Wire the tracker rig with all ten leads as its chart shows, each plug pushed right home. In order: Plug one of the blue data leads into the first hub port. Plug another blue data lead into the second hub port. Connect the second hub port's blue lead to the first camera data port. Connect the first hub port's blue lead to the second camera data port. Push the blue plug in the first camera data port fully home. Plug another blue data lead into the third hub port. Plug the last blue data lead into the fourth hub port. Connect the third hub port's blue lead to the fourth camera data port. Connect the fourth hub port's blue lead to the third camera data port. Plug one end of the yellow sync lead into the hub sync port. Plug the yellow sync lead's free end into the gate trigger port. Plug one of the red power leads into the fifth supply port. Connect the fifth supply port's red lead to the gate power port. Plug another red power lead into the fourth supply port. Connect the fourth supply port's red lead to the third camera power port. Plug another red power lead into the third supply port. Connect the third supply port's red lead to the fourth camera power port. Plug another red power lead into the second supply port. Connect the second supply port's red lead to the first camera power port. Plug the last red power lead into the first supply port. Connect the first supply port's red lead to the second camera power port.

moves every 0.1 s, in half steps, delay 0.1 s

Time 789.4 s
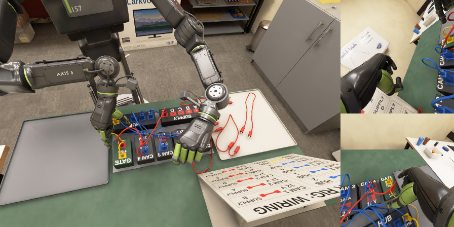C555 R463622314530594484450501413058t515497625i515596626m506543574r490540566l479539560e386573329 L514616288487584447560549563013t517473607i517433608m506457575r490460566l479461560e521578400

R563514515484502474500t500504500i500496500
R551510513488502481500t500504500i500495500
R530506510494502490500t500504500
R509502504t500504500i500496500
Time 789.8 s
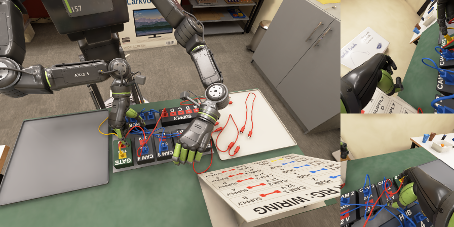C555 R476625316545586475449502414050t515501625i515590626m506543574r490540566l479539560e393579333 L514616289487584447560549563013t517473607i517433608m506457575r490460566l479461560e521578400

R499498503499500498500t500504500i500495500
Rt500504500
Rt500504500i500495500
Rt500504500i500495500
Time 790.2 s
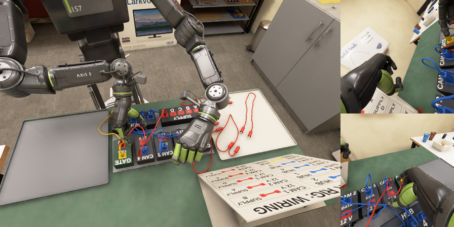C555 R476625316546585474449502414043t515506625i515585625m506543574r490540566l479539560e394580334 L514616289487584447560549563013t517473607i517433608m506457575r490460566l479461560e521578400

Ri500495500
Rt500503500i500495500
Rt500503500i500495500
Rt500503500i500495500
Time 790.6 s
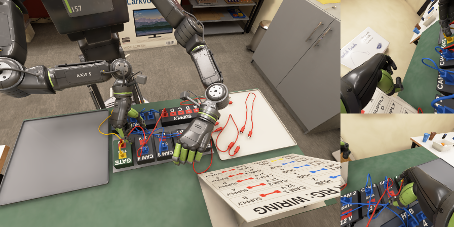C555 R476625316546585474449502414036t515510625i515579626m506543574r490540566l479539560e394580334 L514616289487584447560549563013t517473607i517433608m506457575r490460566l479461560e521578400

Rt500504500i500495500
Rt500504500i500495500
Rt500504500i500495500
Rt500504500i500495500
Rt500505500i500494500
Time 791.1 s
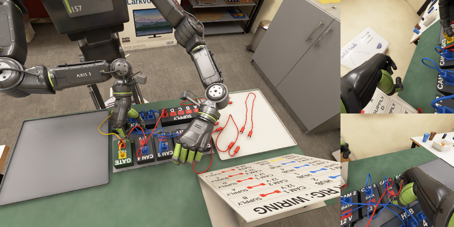C555 R476625316546585474449502414029t515514625i515573626m506543574r490540566l479539560e393579334 L514616289487584447560549563013t517473607i517433608m506457575r490460566l479461560e521578400

Rt500505500i500494500
Rt500505500i500494500
Rt500505500i500494500
R500508500t500506500i500493500
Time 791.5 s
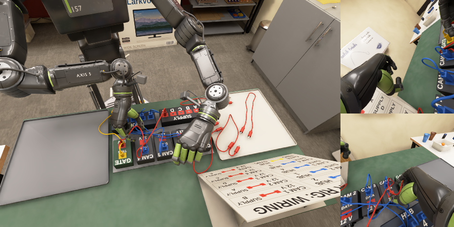C555 R476625316546585474449502414021t515519625i515567626m506543574r490540566l479539560e394579334 L514616289487584447560549563013t517473607i517433608m506457575r490460566l479461560e521578400

R501518502t500506500i500493500
R502532503t500506499i501492499
R503540505t500506499i501491499
R502538503t500506500
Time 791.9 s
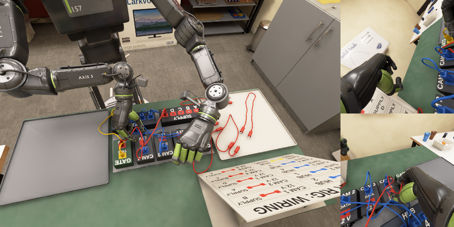C555 R477631316546585474449502414011t515526624i516560626m506543574r490540566l479539560e394583336 L514616289487584447560549563013t517473607i517433608m506457575r490460566l479461560e521578400

R504530502i501493499
R509520504t500504500
R516510507t500506500i500499500
R520502506t500506500
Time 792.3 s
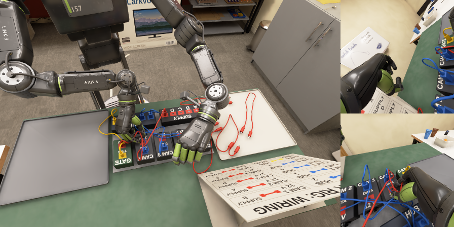C555 R479636317546585474448501414003t515531624i517555626m506543574r490540566l479539560e396585338 L514616289487584447560549563013t517473607i517433608m506457575r490460566l479461560e521578400

R523496507
R517482504t500504500e518488498
R509466504t500505500i500498499e509480492
R504448502t500506500e502476487
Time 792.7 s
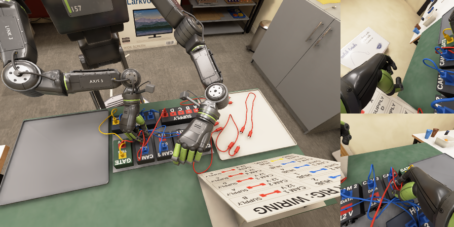C555 R482634317546585474448501414000t515536625i516557626m506543574r490540566l479539560e399583338 L514616288487584447560549563013t517473607i517433608m506457575r490460566l479461560e521578400

R501434502t500506499e500474486
R501440502t500507500e500476488
R501454502t500507500
R502472503
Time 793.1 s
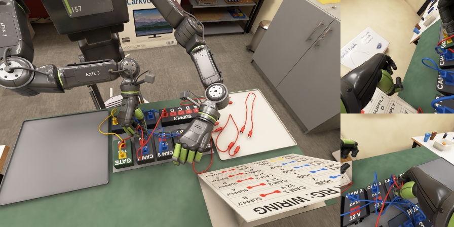C555 R482624317546585474448502414000t515541625i516557626m506544575r490540566l479539560e399579335 L514616288487584447560549563013t517473607i517433608m506457575r490460566l479461560e521578400

Rt501508496i501491497
R502490503t504530486i506469486m500500497r500500497l500501498
Rt507545471i511454470l500500497
Rt508549464i512451462m500500497r500500497
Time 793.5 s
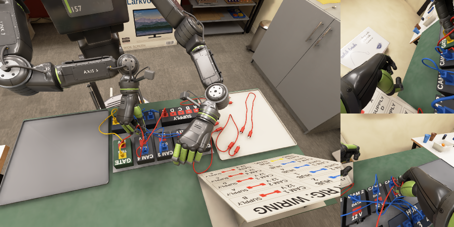C555 R482622317546585474448502414000t515546624i516555626m506544575r490540566l479539559e399578335 L514616288487584447560549563013t517473607i517433608m506457575r490460566l479461560e521578400

Rm500500497r500500497l501500497
Rt510547465m500500497r500500497
Rt511544467i512449461m500500497r500500497l501501498
Rm500500497r500500497l500500498
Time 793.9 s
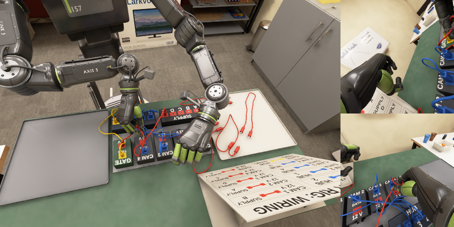C555 R482621317546585474448502414000t512552622i516558626m506545572r490540562l479539555e399578335 L514616288487584447560549563013t517473607i517433608m506457575r490460566l479461560e521578400

Rt511542468i512449462m500500497
Rt510535475i510453468m500499498l500500499
R501494502t506510493i504475488m500498501r500500502l500500502
R501496502t504480502i500503498m500498503r500500504l500500503
R501498502t503472502i498513499m500498503r500499504
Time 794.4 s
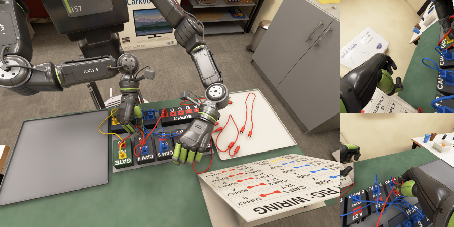C555 R482621317546585474448502414000t513549623i517556625m507545571r490540560l479539554e399578335 L514616288487584447560549563013t517473607i517433608m506457575r490460566l479461560e521578400

R501500502t502476501i497518500m500498503r500500502
R498502501t500485501i498516501r500500502l500500502
Ri500504500m499499502
R497494499r500500502l500500502
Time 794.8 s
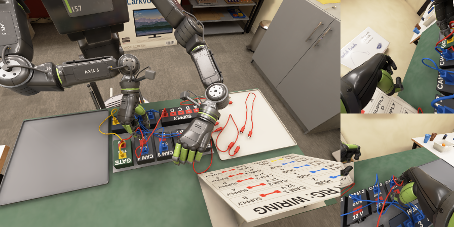C555 R483622318546585474449502414019t515524624i515572625m507543575r490539563l479539557e400579335 L514616289487584447560549563013t517473607i517433608m506457575r490460566l479461560e521578400

R498486501i500497500l500500502
R498478501m500500499r500501501
R498472501
R498466501
